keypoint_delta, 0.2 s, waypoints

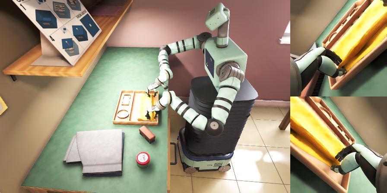R 28 854 1072, 0 100 0, -100 0 7, 22, tips 13 22 104, 17 57 105, 3 57 105. L 24 855 852, 0 100 0, 100 0 -7, 21, tips 13 -22 105, 18 -57 105, 4 -56 105. Base. Camera 879, -2 63 78, 100 3 0

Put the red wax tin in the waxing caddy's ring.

R500495500496499499505499499t500501500i500499499m500499500 L500494500496500499505500499t500499500i500501500m500499500 B500500500
